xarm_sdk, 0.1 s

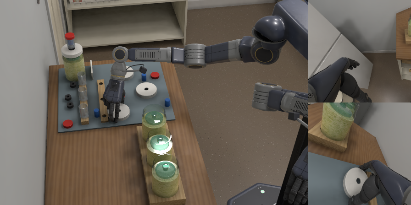R 554 -518 885, 0 0 -100, 74 68 0, 91, tips 15 -7 124, 23 99 126, 7 99 125, -10 40 66, -21 39 59. L 356 237 1084, 0 0 -100, -94 -34 0, 96, tips 15 12 123, 21 -106 124, 4 -106 125, -13 -107 122, -28 -104 102. Base. Camera 1147 697 2158, -39 -62 -67, -84 54 0
right.set_servo_cartesian([553.8, -517.8, 884.8, 179.8, 0.1, 132.7])
right.set_gripper_position(803)
right.move_thumb(14.7, -6.6, 123.8)
right.move_index(23.4, 99.0, 126.4)
right.move_middle(6.5, 99.2, 125.3)
right.move_ring(-10.0, 39.8, 65.9)
right.move_little(-21.0, 38.8, 59.3)
left.set_servo_cartesian([355.5, 237.0, 1083.6, 179.8, 0.1, -70.1])
left.set_gripper_position(850)
left.move_thumb(15.1, 12.0, 123.1)
left.move_index(21.1, -105.7, 124.2)
left.move_middle(4.0, -106.2, 125.3)
left.move_ring(-12.5, -106.9, 121.5)
left.move_little(-28.1, -104.4, 102.2)
base.move(0.0, 0.0, 0.0)

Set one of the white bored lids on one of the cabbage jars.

right.set_servo_cartesian([553.7, -517.9, 884.3, 179.9, 0.0, 132.6])
right.set_gripper_position(792)
right.move_thumb(15.4, -6.7, 123.9)
right.move_index(23.5, 103.7, 124.5)
right.move_middle(6.5, 94.3, 125.3)
right.move_ring(-10.0, 39.8, 66.1)
right.move_little(-20.7, 38.9, 59.3)
left.set_servo_cartesian([355.6, 237.0, 1083.6, 179.7, 0.2, -70.1])
base.move(0.0, -0.1, 0.0)
